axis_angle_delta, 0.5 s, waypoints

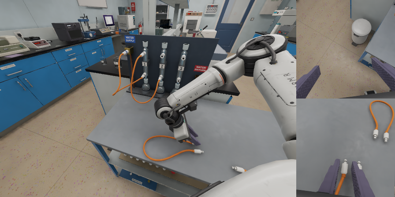R 294 -334 46, -30 -60 -74, -90 44 0, 29. L 417 301 362, 42 0 -91, 0 -100 0, 128. Base. Head -22 39. Camera 149 -32 500, 72 -29 -64, -37 -93 0

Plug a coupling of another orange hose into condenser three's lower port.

right position: 0.0 0.0 -3.0; rotation: 0.70 -0.54 -0.47 0.2
left position: 0.0 -0.1 0.1
base: 0.0 0.0 0.0
